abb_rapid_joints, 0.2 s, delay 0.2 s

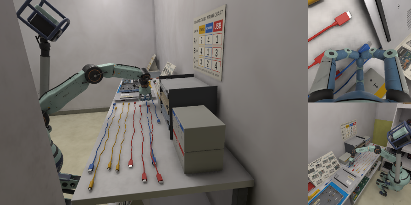R joints -28 41 52 23 62 -12, 585 414 30, 1 50 -86, 87 42 26, 5, tips 0 -10 132, 11 6 130, -7 5 132. Torso joints 48. Base. Camera 536 -974 448, 8 95 -31, 99 -10 -6
MoveAbsJ [-27.5,41.0,51.7,23.1,62.4,-11.7], vmax, fine, tool0;
g_MoveTo 5.0;
Set_thumb [0.0,-10.0,131.9];
Set_index [10.8,6.5,129.7];
Set_middle [-7.1,5.4,132.3];
Set_torso [47.9];
Set_base [0.0,0.0,0.0];

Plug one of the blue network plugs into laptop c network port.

MoveAbsJ [-27.5,40.9,51.3,23.0,62.9,-11.5], vmax, fine, tool0;
g_MoveTo 0.0;
Set_thumb [0.0,-5.7,129.9];
Set_index [8.8,5.2,128.8];
Set_middle [-1.4,0.8,128.4];
